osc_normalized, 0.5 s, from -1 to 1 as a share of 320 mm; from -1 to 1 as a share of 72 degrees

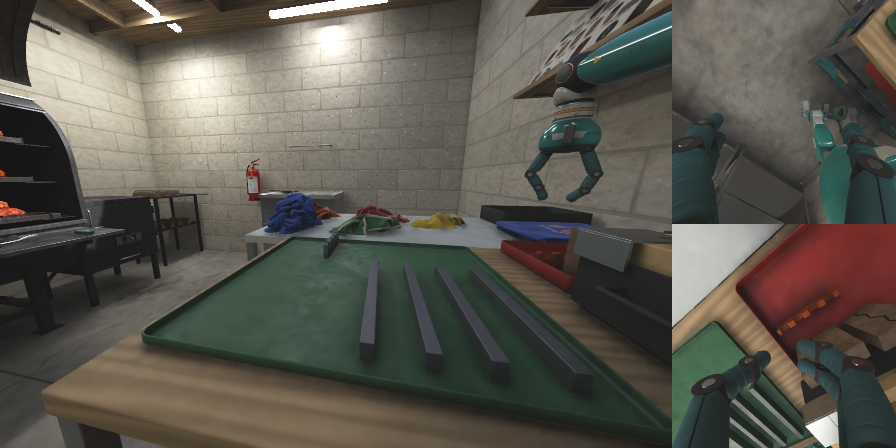R 420 -687 176, 0 0 -100, -94 -34 0, 29, tips 0 -23 146, 12 22 146, -12 22 146. L 301 364 303, 0 0 -100, 0 -100 0, 126, tips 0 75 145, 12 -74 147, -12 -74 147. Base. Head -26 12. Camera 188 -40 209, 88 -43 -20, -43 -90 0

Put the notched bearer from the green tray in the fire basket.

[0.000, 0.000, 0.000, 0.000, 0.000, 0.000, 0.54, 0.000, 0.000, 0.000, 0.000, 0.000, 0.000, 0.000, 0.000, 0.000, 0.000, 0.000, 0.000, 0.000, 0.000, 0.000, -1.00, 0.000, 0.000, 0.000, 0.000, 0.000, 0.000, 0.000, 0.000, 0.000, 0.047, 0.055, 0.219, 0.000, 0.000]
